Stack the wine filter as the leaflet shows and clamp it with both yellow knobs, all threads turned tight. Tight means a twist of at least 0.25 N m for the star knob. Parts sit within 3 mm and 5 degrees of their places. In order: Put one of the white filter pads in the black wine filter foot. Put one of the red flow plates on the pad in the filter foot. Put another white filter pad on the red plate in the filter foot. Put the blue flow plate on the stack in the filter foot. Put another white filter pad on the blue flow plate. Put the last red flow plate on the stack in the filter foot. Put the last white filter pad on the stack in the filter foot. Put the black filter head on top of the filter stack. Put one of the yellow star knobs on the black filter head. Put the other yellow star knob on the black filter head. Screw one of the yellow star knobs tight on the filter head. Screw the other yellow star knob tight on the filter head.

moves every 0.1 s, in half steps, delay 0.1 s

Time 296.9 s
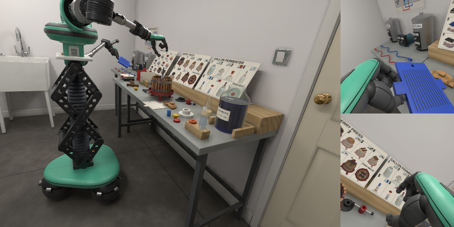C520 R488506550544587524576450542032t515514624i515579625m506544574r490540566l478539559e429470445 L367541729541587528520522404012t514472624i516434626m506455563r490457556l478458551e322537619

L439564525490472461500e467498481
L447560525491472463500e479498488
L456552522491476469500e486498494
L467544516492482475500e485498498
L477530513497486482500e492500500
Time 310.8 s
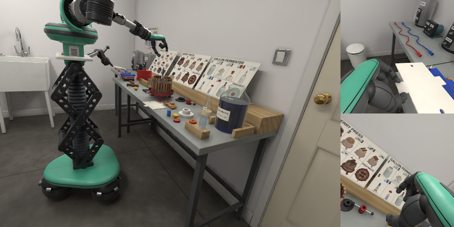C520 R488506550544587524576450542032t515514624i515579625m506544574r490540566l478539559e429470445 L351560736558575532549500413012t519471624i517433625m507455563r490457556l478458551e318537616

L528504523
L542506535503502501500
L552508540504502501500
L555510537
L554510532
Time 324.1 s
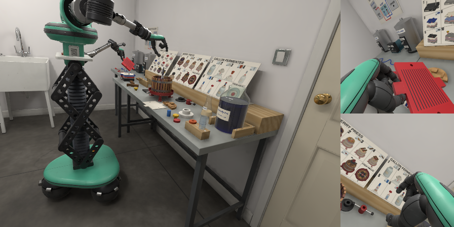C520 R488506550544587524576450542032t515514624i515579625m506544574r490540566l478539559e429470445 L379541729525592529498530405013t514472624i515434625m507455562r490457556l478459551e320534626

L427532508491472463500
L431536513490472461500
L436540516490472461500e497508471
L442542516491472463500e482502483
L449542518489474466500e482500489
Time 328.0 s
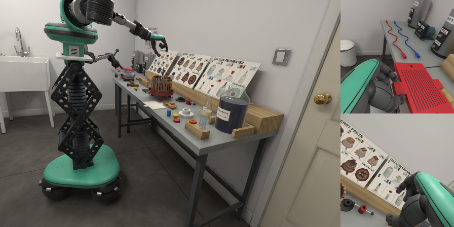C520 R488506550544587524576450542032t515514624i515579625m506544574r490540566l478539559e429470445 L373565751563569535550498414013t514472624i515434625m507455562r490457556l478459551e332533631

L500508500
L499510498
L497510499
L497512499
L497514499
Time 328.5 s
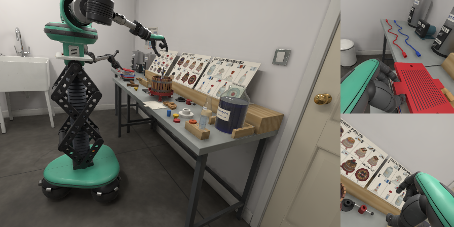C520 R488506550544587524576450542032t515514624i515579625m506544574r490540566l478539559e429470445 L373568751563569535550498413013t514472624i515434625m507455562r490457556l478459551e332533631

L499512498
L499508498
L500504500
hold
hold
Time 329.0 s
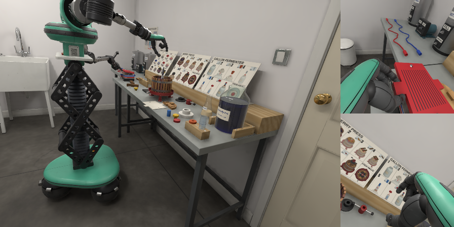C520 R488506550544587524576450542032t515514624i515579625m506544574r490540566l478539559e429470445 L372571751563569535550498413013t514472624i515434625m507455562r490457556l478459551e333533631

hold
L497504499503500495500
L497510499505500490500
L499520498508500485500
L499526498509500482500
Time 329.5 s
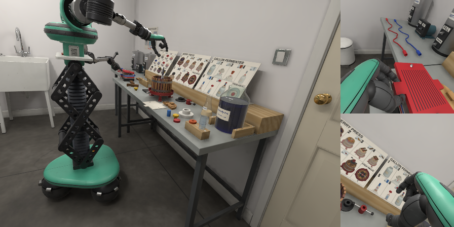C520 R488506550544587524576450542032t515514624i515579625m506544574r490540566l478539559e429470445 L372573751567564537550498413013t514472624i515434625m507455562r490457556l478459551e331534630

L499528498510500484500
L498526501509498487500
L498520501
L500512500
hold
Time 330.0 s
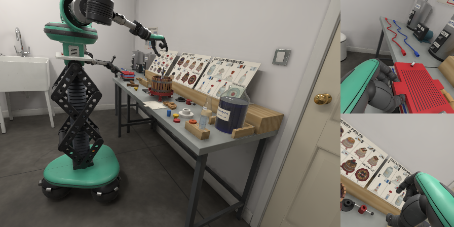C520 R488506550544587524576450542032t515514624i515579625m506544574r490540566l478539559e429470445 L372579751572556541550498414013t513472624i515434625m507455562r490457556l478459551e329533630

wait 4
L502502499
hold
hold
Lt503480494i503519494
Lt500501500i500501500
Li500499500
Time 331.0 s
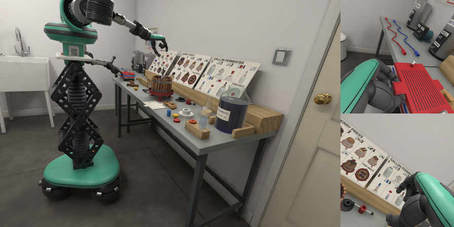C520 R488506549544587524576450542032t515514624i515579625m506544574r490540566l478539559e429470445 L372579751573556541550498414015t513473624i515432626m507455562r490457556l478459551e329533630

L500500500t500502500i500499500
L500494500t500502500i500499500
L497484499t500503500i500498500
L495470497t501509500i500492500m500501504r500500503l500501503
L494458495t502512500i501488500m500502507r500501503
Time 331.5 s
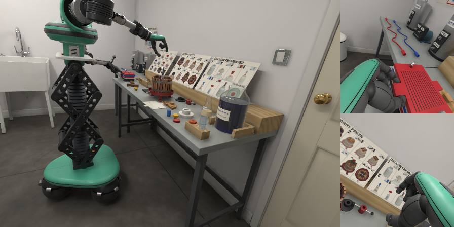C520 R488506550544587524576450542032t515514624i515579625m506544574r490540566l478539559e429470445 L372576750572556541550498414021t513478624i514428626m507455563r490457556l478459551e329534629

L493444490499500503500t502509500i501492500m499502508r500502507l501502506e489506485
L493434483t501504500m499500506r500501504l501501504e491508478
L497430471496498508500m500499505r500500504l500500503e503512470
L506430458495496510500r500500502l500500502e500512466
L515436441493496513500t500499500m500500502r500500502e481510466
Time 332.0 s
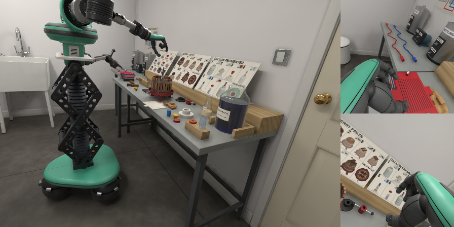C520 R488506550544587524576450542032t515514624i515579625m506544574r490540566l478539559e429471445 L371557743568561541553498415033t515486624i515420626m507456573r490459564l478461558e328537622

L526442429492496515500r500500502e466504471
L538456421492494515500l501500501e457502478
L546468419494496514500r500501501e457498488
L547482427495498510500r500501501e469498493
L541488441494498508500l500500501e491500492
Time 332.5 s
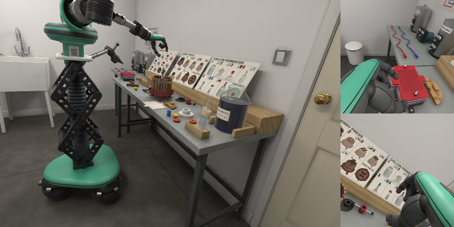C520 R488506549544587524576450542032t515514624i515579625m506544574r490540566l478539559e429471445 L380548724559570540557500418032t515486624i515420626m506456574r490460566l479461559e319537616

L531494459495498506500e501500496
L523498472497500503500e497500499
L512502486e496498501
hold
hold
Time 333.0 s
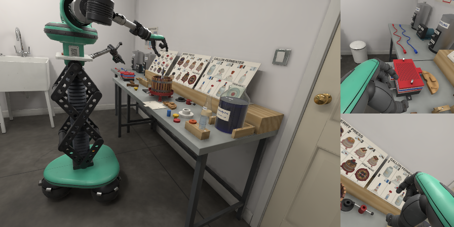C520 R488506550544587524576450542032t515514624i515579625m506544574r490540566l478539559e429470445 L384548718556573539557500418032t515486624i515420626m506456574r490460566l479461560e319537615

L500500500
hold
B500498500
B499495500
B499491500
B499487500
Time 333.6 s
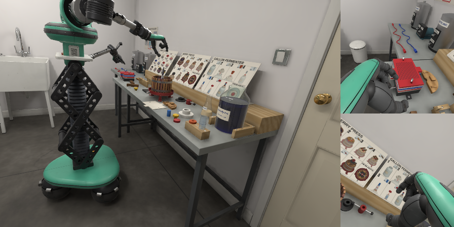C520 R489506548544587524576450542032t515514624i515579625m506544574r490540566l478539559e429470443 L385548716556573539557500418032t515486624i515420626m506456574r490460566l479461560e320537614

B499483500
L501498497501500502500 B498480499
L501498497 B498477499
B498473500
B498469500
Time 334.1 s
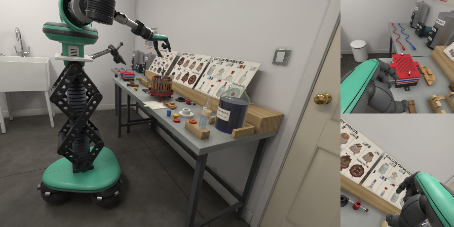C520 R494506537544587524576450542032t515514624i515579625m506544574r490540566l478539559e434470432 L390548705556573539557500418032t515486624i515420626m506456574r490460566l479461560e325537603

B497466500
B497464499
B497461499
B497458499
B496455500
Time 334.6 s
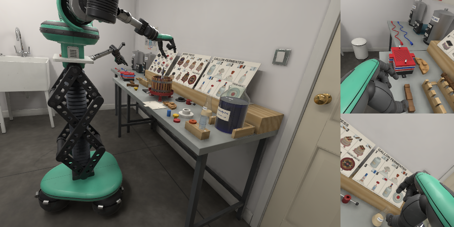C520 R502506519544587524576450541032t515514624i515579625m506544574r490540566l478539559e442470414 L399548687556573539557500418032t515486624i515420626m506456574r490460566l479461560e333537585

B496453500
B496450499
B496448499
B496447499
B496446499
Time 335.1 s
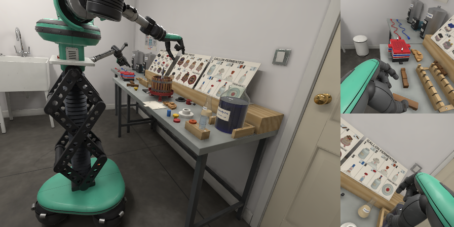C520 R513506493544587524576450541032t515514624i515579625m506544574r490540566l478539559e453470389 L411547662556573539557500418032t515486624i515420626m506456574r490460566l479461560e345537560

B495445500
B495444500
B495442499
B495442499
B495442499
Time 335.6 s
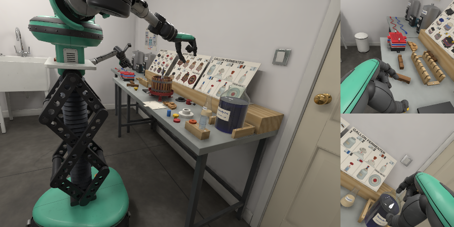C520 R526506465544587524576450541032t515514624i515579625m506544574r490540566l478539559e465470361 L424548634556573539556500417032t515486624i515420626m506456574r490460566l479461560e357537532

B496442499
B496442499
B495442500
B495443500
B496444499
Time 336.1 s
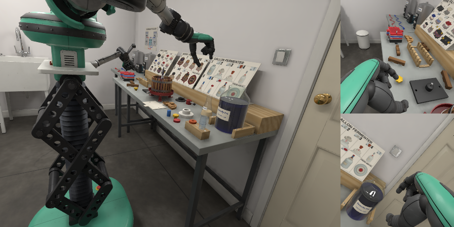C520 R540506433544587524576450541032t515514624i515579625m506544574r490540566l478539559e478470332 L438547602556573539556500417032t515486624i515420626m506456574r490460566l479461560e370537504

B496446499
B495447499
B496449499
B496450499
B496452500
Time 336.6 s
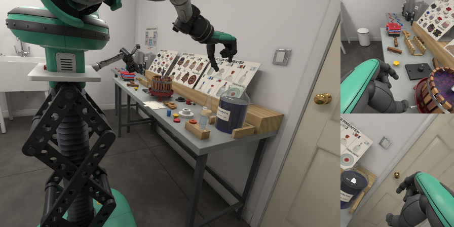C520 R550506410544587524577450541032t515514624i515579625m506544574r490540566l478539559e489470306 L449547579556573538556500417032t515486624i515420626m506456574r490460566l479461560e382537478

B496455500
B497458499
B497460499
B497463500
B497466500
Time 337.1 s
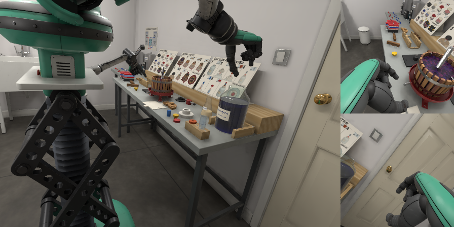C520 R560506389544587524577450540032t515514624i515579625m506544574r490540566l478539559e498470285 L458547558556573538556500417032t515486624i515420626m506456574r490460566l479461560e391537458

B497469499
B498472499
B498476500
B498479500
B499483500
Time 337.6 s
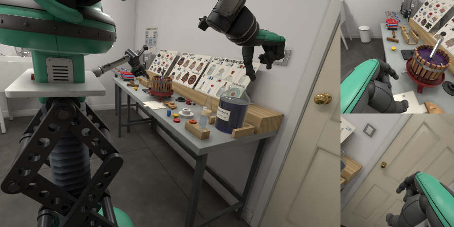C520 R565506375544587524577450540032t515514624i515579625m506544574r490540566l478539559e504470272 L464547545556573538556500417032t515486624i515420626m506456574r490460566l479461560e397537444

B499487500
B499491500
B499494500
hold
hold
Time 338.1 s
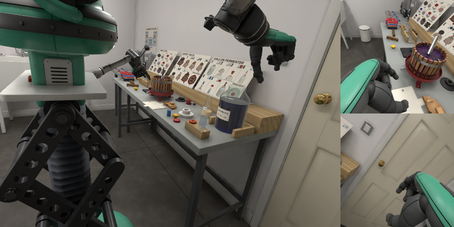C520 R567506371544587524577450540032t515514624i515579625m506544574r490540566l478539559e505470267 L466547541557573538556500417032t515486624i515420626m506456574r490460566l479461560e399537440

hold
hold
hold
L499500498
L500510500
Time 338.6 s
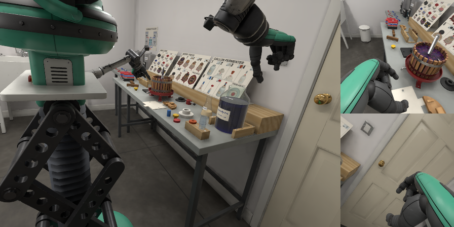C520 R567506371544587523577450540032t515514624i515579625m506544574r490540566l478539559e505470267 L466548541557573538556500417032t515486624i515420626m506456574r490460566l479461560e399537440

L499522503
L499540503
L499554503e493500490
L499562503e483498499
L499564503e479494506
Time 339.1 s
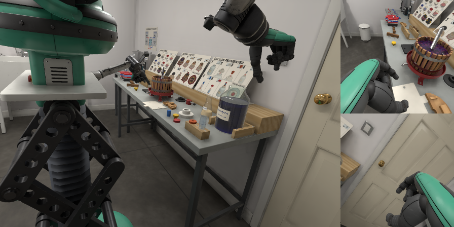C520 R567506371544587523577450540032t515514624i515579625m506544574r490540566l478539559e505470267 L466559542557573538556500417032t515486624i515420626m506456574r490460566l479461560e397537439

L499568503500502500500e486498502
L497566503e499500496
L497568503e506502494
L499566503e511502495
L499564503
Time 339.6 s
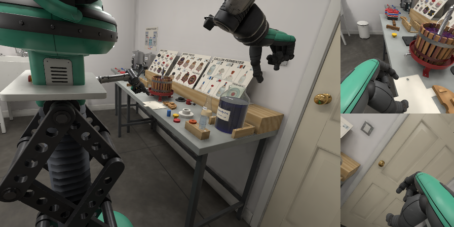C520 R567506371544587523577450540032t515514624i515579625m506544574r490540566l478539559e505470267 L465578542557573537555500416032t515486624i515420626m506456574r490460566l479461560e397537438

L497558503
L497544503
L498530501
L500514500
hold
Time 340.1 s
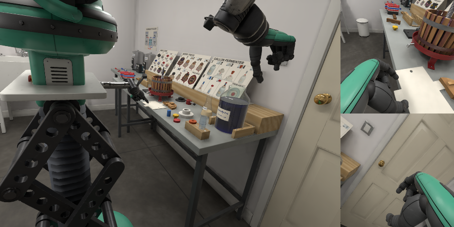C520 R567506371544587523577450540032t515514624i515579625m506544574r490540566l478539559e505470267 L465588542557573537554500416032t515486624i515420626m506456574r490460566l479461560e400538438

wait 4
L498498501
hold
hold
L500500500
hold
Lt500498500i499503500
L502506499500502500500t500495499i500505499l500500499e492498509
L502514499t500498500i500502500l501500500e491496511
L502522499e499498509
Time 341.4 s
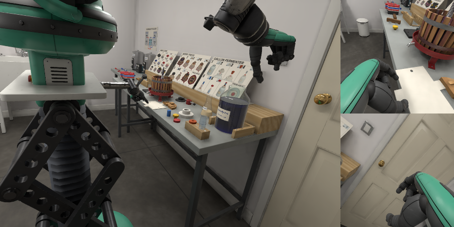C520 R567506371544587523577450540032t515514624i515579625m506544574r490540566l478539559e505470267 L465590542557573537554500416027t515482624i515424625m506456574r490460566l479461559e399537439

L502526499499500503500
L502528499
L501524497e502498508
L499516498e496498508
L498510501e499500504
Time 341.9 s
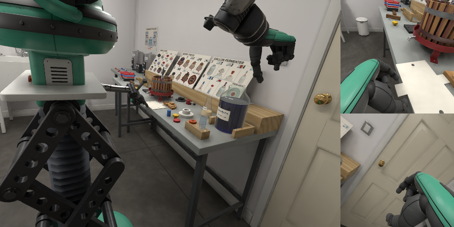C520 R567506371544587523577450540032t515514624i515579625m506544574r490540566l478539559e505470267 L465596542557574536554500416029t515483624i515423626m506456574r490460566l479461560e400537441

L501506502e503500501
Le502500499
L500500500
hold
Lt500498500i500503500
Lt500496500i500506500
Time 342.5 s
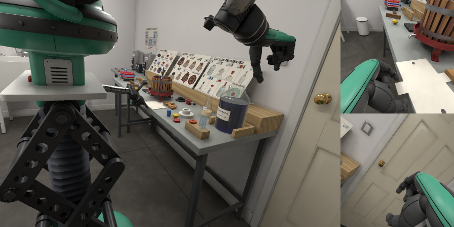C520 R567506371544587523577450540032t515514624i515579625m506544574r490540566l478539559e505470267 L465597542557574536554500416028t515483624i515423626m506456574r490460566l479461560e400537441

Lt500496500i500506500
Lt500496500i500506500
Lt500496500i500506500
Lt500496500i500506500
Lt500496500i500507500
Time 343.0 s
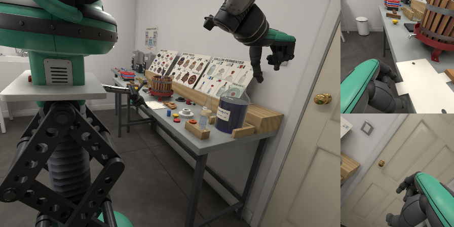C520 R567506371544587523577450540032t515514624i515579625m506544574r490540566l478539559e505470267 L465597542556574536554500416017t515477624i515433626m506457574r490460566l479461560e400537441

Lt500496500i500507500
Lt501494499i501508498
Lt502481495i503519493m500500498r500500497l500500498
Lt503468488i505529486m500500497
Lt503466487i506531485m500500497r500500497l500500497
Lt503465487i505532485m500500497r500500497
